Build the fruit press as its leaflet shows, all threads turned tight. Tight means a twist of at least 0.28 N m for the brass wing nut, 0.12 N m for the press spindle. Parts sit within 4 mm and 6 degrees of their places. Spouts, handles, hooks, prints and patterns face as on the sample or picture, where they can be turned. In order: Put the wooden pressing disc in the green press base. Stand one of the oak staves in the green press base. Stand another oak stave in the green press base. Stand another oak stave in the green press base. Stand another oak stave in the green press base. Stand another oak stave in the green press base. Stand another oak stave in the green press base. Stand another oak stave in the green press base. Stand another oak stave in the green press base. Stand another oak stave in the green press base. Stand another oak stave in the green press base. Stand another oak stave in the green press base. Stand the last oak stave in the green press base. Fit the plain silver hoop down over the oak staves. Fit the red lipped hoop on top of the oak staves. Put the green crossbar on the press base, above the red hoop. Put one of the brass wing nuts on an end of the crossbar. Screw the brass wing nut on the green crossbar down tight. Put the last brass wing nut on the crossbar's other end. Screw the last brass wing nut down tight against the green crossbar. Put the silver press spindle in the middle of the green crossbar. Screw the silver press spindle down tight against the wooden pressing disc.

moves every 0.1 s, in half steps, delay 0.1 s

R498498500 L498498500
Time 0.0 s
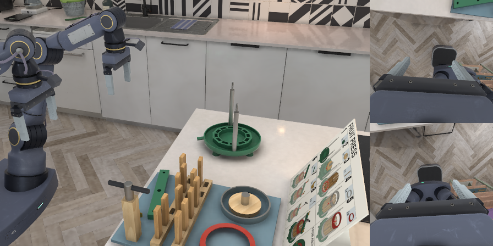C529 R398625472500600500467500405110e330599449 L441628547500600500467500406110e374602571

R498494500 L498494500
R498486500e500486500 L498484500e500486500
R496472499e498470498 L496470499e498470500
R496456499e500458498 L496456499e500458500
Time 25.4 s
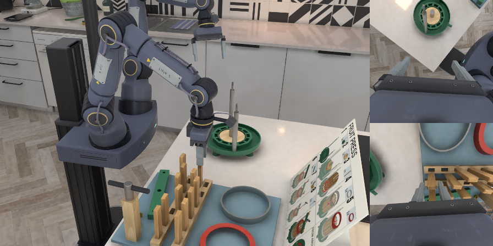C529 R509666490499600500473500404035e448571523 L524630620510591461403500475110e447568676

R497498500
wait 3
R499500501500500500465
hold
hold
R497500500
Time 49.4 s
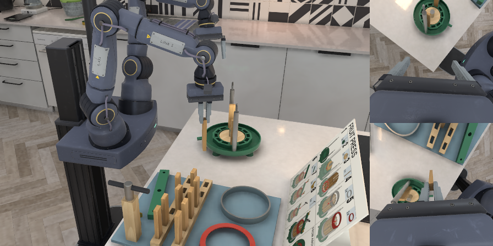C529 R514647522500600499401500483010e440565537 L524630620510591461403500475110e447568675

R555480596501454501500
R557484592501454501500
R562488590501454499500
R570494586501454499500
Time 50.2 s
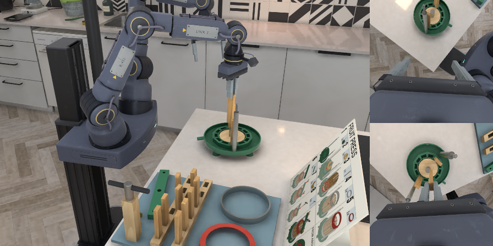C529 R541643558499600500432499426010e464575552 L524630621510591461403500475110e447568676

R555532547500480497500
R526534542499488499500
R496534534
R481526523
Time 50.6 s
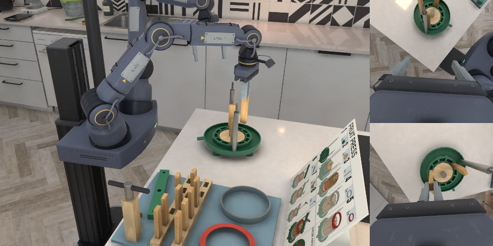C529 R553650569499600500446499416010e476584558 L524630621510591461403500475110e447568676

R480516514
R486506505
hold
hold
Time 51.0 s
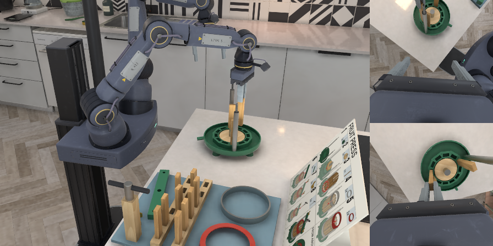C529 R550654572500600500447500415010e474583559 L524630621510591461403500475110e447568676

hold
hold
hold
R496498496
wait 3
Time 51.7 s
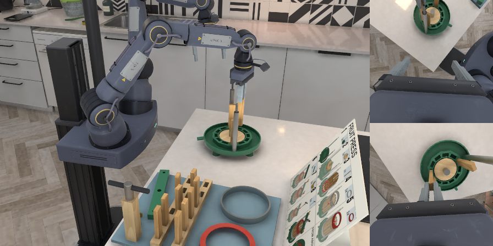C529 R550654572500600500447499415010e474583559 L524630621510591461403500475110e447568676

R499504499
R499512499
R497520497
R496522498
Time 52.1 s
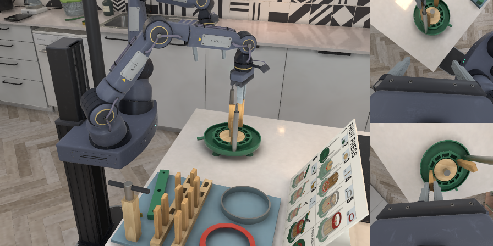C529 R550656572500600500447499415010e474583559 L524630621510591461403500475110e447568676

R496524498e503504509
R497524500
R499520499
R499514499
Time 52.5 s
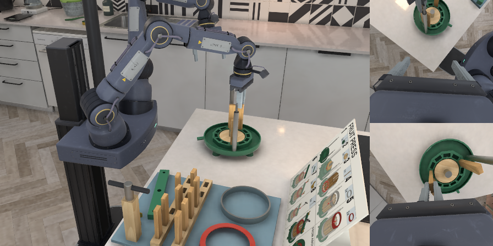C529 R550661572500600500447500415010e474583560 L524630621510591461403500475110e447568676

R497508497
hold
hold
hold
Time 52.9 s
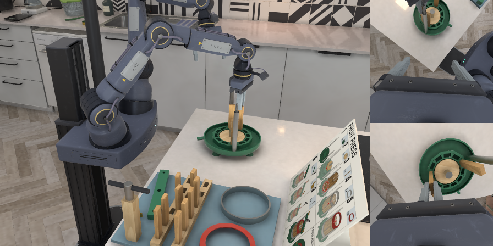C529 R550662572500600500447500415010e475584560 L524630621510591461403500475110e447567676

R499500499500500500512
hold
hold
hold
hold
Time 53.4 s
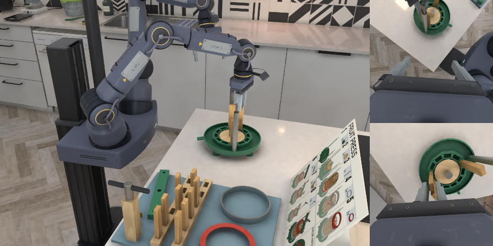C529 R550662572499600500447500415022e475584560 L524630621510591461403500475110e447568676

hold
R496496498
R496494498
R497488500
R499480499
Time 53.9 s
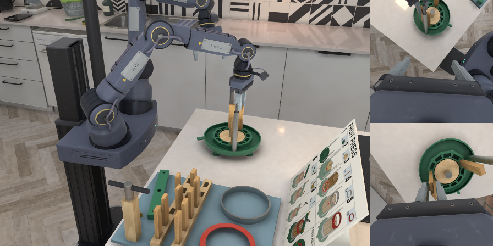C529 R550662572500600500447500415022e475584560 L524630621510591461403500475110e447568676

R493470493
R483466485
R467470468500504500500
R451480448500512500500
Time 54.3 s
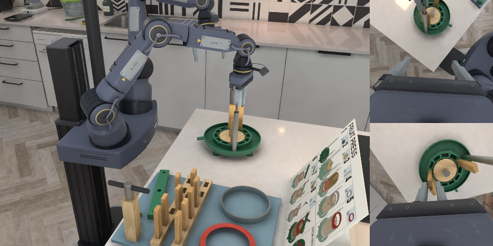C529 R549657571500600500447500415022e473582559 L524630621510591461403500475110e447568676

R436488429500524500500
R430494420500536500500
R430496412500544500500
R435498405500550500500
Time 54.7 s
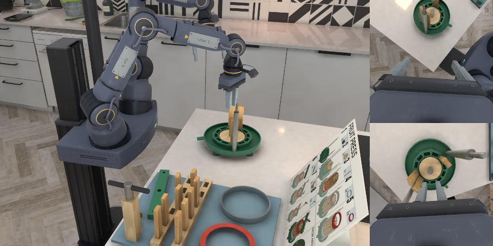C529 R538654558500600500434500425022e462574552 L524630621510591461403500475110e447568676

R442498401500550500500
R448498401500550500500
R452496400500548500500
R452496397499548501500
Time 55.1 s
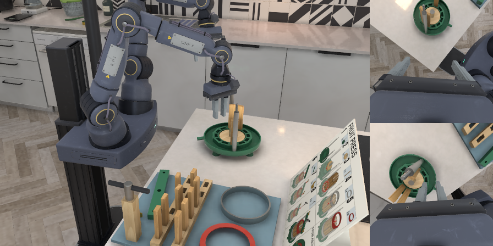C529 R526654538500600500412500452022e452568544 L524630621510591461403500475110e447568676

R454496395499550501500
R458498397500550500500e484496480
R461498397500550500500
R462496396500548500500
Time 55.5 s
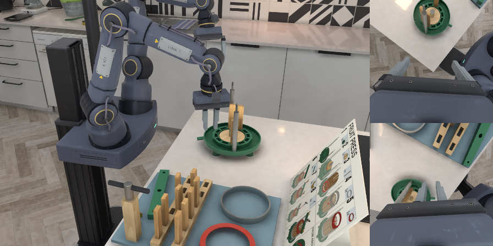C529 R517653516500600500401500486022e446567538 L524630620510591461403500475110e447567676

R462496393500550500500
R462498396500548500500
R462498396499544501500
R465498401497538500500
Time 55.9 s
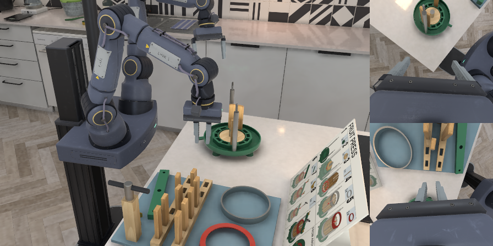C529 R509653495500600501402500522022e446568533 L524630620510591461403500475110e447567676

R469506414499526499500
R474516431500514500500
R486522461
R493522484
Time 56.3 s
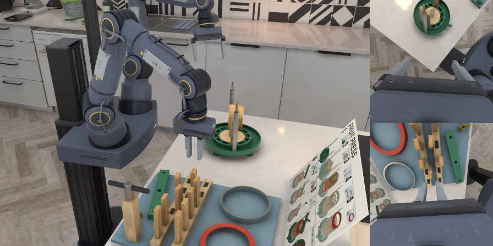C529 R503655477500600501409500540022e449570527 L524630620510591461403500475110e447567676

R497514497497500500500
hold
hold
hold
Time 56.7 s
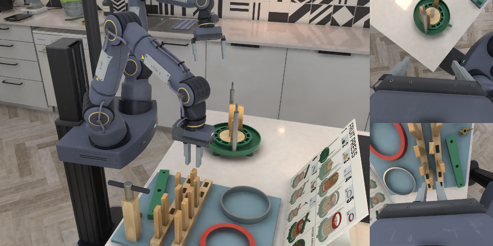C529 R502658474500600500409500541022e451571527 L524630620510591461403500475110e447567676

hold
hold
R498498504
hold
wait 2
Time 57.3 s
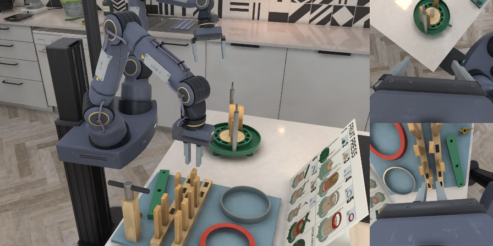C529 R502658475500600500409500541022e451571527 L524630620510591461403500475110e447567676

R499506501
R499516501
R499528501
R500534500501500499500
R499530499
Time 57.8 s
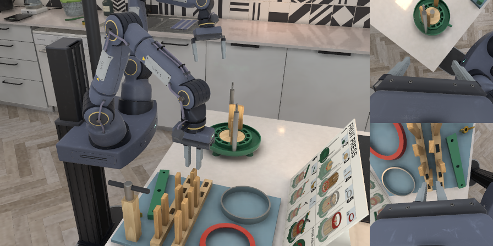C529 R502661475500600500409500541022e452571527 L524630620510591461403500475110e447567676

R497522500
R497510503
hold
hold
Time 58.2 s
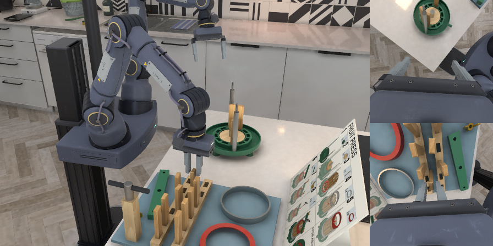C529 R502666475500600500409500541022e454572526 L524630620510591461403500475110e447567676

hold
R499500499500500500478
hold
hold
R499500501
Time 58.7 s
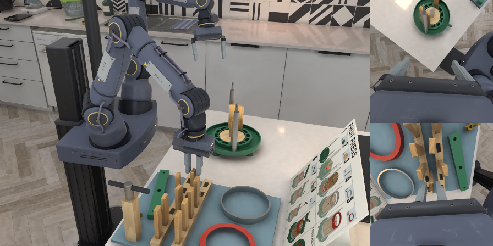C529 R503666475500600500409500541022e454573526 L524630620510591461403500475110e447567676

hold
hold
R499498501
R499496501
R497486500
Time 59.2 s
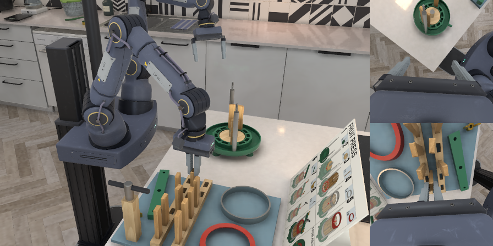C529 R503666475500600500409500541010e454573526 L524630620510591461403500475110e447567676

R497476500
R500466503
R505462509
R523466522500498500500
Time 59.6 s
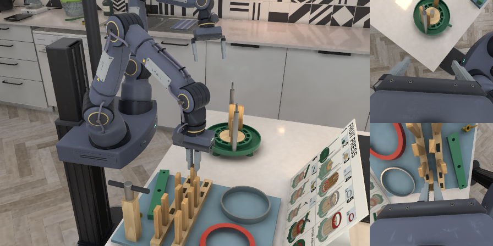C529 R503661475500600500409500541010e453572526 L524630620510591461403500475110e447567676

R543476537500496500500
R563482556500490500500
R574486567500482500500
R581488572500474500500
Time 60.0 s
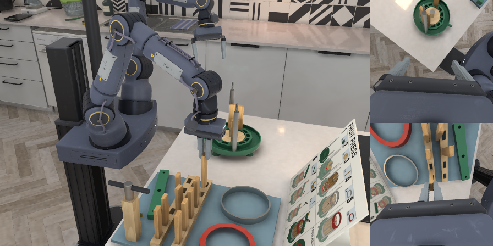C529 R513656483500600500407500536010e455572529 L524630620510591461403500475110e447567676

R581488572500470500500
R581488572500470500500
R581488575501470499500
R578488574501470499500e547526530
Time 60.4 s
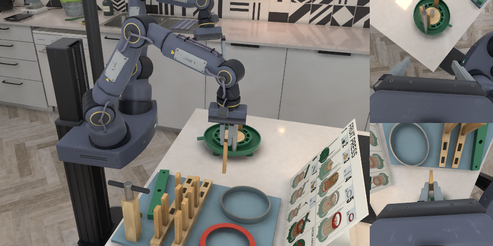C529 R530654498499600500401499517010e463575534 L524630620510591461403500475110e447567676

R578488577500468497500
R574488581499468499500
R568488584500470500500
R564488588500470500500
